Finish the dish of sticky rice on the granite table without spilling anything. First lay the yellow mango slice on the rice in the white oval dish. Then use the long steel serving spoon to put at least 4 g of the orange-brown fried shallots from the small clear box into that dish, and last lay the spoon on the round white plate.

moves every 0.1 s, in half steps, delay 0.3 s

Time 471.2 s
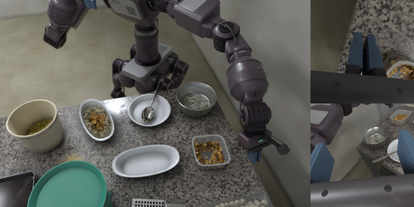C548 R444600479584507446446516417094e359667519 L582682344514593466407500463005e566624444

R499534498e500542464 Le508490499
R500536500e502546461 L500494500e506486498
R499540498e503548459 L500496500e499484498
R500542500e504550456 L502496499e492480496
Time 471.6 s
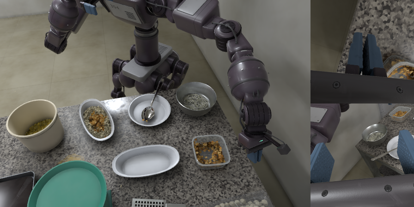C548 R443606478584508447446518418094e358673516 L582682344514593465408500462005e568623444

R501542502500500500500e506550456 Le485476493
R501540502e508548455 L502498499e476474491
R503536501e550564447 Le469474489
R486548490500506506500e640606452 Le466478488
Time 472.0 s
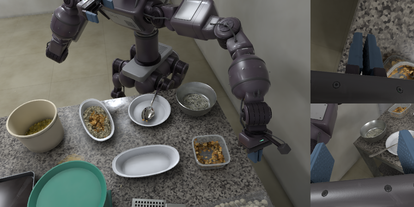C548 R443615478584508446446518418094e359683508 L582682344514593465407500462005e568620444

R493546492504500499500e669612468 L502500499e469486489
R499542490508496493500e611582490 Le477494493
R499532492506498492500e536546500 L500498500e484498495
R495526491505500496500e506530504 L500500500e490502497
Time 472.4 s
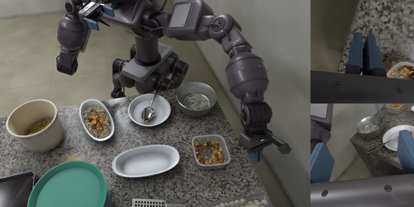C548 R442624477583509445444517419094e371698499 L582682343514593465407500462005e562615442

R496516495 L501506502502500499500
L500504500
R500502500
hold
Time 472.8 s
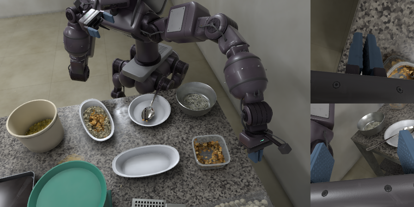C548 R442630475584507447447523418094e385711497 L582682343514593465407500462005e558614441

hold
hold
hold
L499508503508500504504
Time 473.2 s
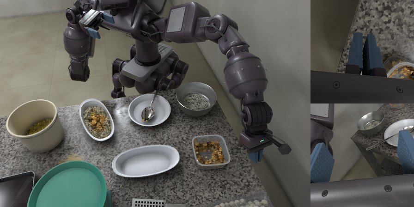C548 R442630475584507447447523419094e385711498 L582682343514593465407500462005e558614441

L498516505515500507509
L496526508525500511500
L495532510529500511513
L494536513532500512500
